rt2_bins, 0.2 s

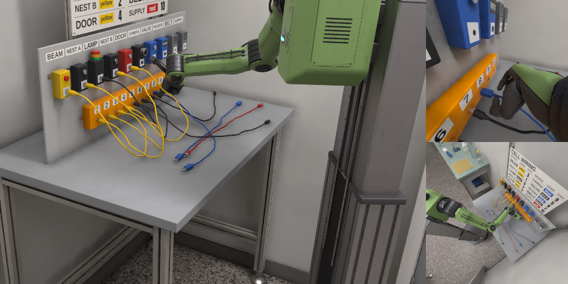R 401 -663 80, 41 -31 -86, -48 -87 8, 10, tips 18 30 106, 18 65 107, 6 44 74, -10 40 66. Base. Camera 396 1116 676, -10 -91 -40, -100 8 6

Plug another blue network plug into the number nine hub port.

0 119 133 139 123 131 128 229 128 128 128 128 128 128 128 128 128 128 128 128 128 128 128
